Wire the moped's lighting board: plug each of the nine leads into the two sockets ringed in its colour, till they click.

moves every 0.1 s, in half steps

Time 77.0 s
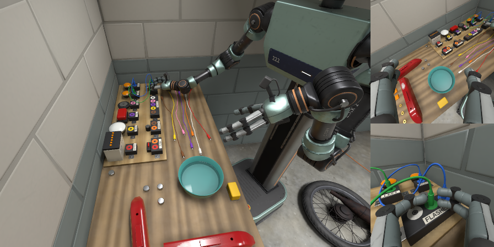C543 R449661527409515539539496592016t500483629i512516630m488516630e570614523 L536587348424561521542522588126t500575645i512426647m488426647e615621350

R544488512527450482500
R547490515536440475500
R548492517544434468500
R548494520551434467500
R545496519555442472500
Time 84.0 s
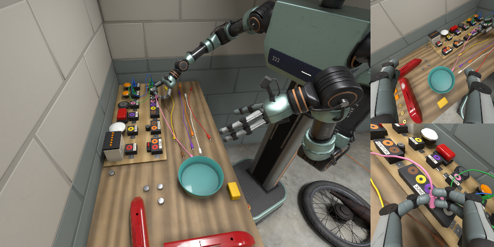C543 R459658481435555448426466558004t500488630i512507631m488510631e562590543 L536587349424561521542522588126t500575645i512426647m488426647e615621350

R426490487447566542500
R423490487449566536500t500514491i500489494m500487493
R423492487452566530500
R423496489460562524500
R424500494469554516500
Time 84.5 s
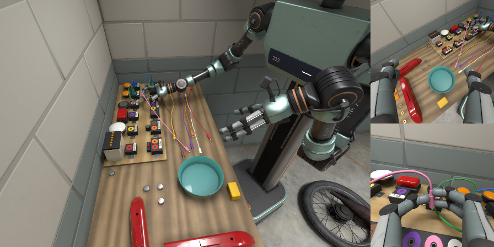C543 R439655479403514480478486597004t500488630i512507631m488510631e566618515 L536587349424561521542522588126t500575645i512426647m488426647e615621350

R431502499478542508500t500515490i500489493
R442502500488528502500
R459504501496516498500
R473504502500508497500
R487502503
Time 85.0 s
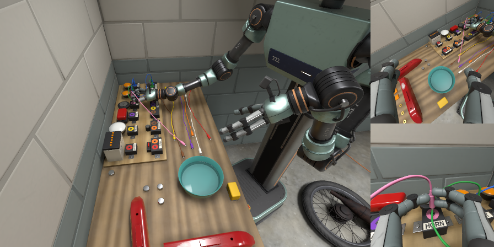C543 R425656479401510502501496600004t500488630i512507631m488510631e555621497 L536587349424561521542522588126t500575645i512426647m488426647e615621350

R496498501
hold
hold
hold
R508506501496500498500t500520484i500484489m500482488
R514512501492500499500t500521484m500481488
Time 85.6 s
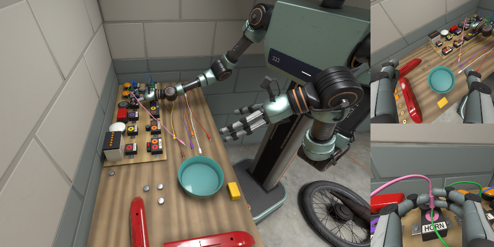C543 R424656479401511502501496600004t500488630i512507631m488510631e554621497 L536587349424561521542522588126t500575645i512426647m488426647e615621350

R514516501492500499500
R511514501493502501500t500521483i500483488
R507512499t500522483m500481488
R504510499t500522482m500480487
R502506499
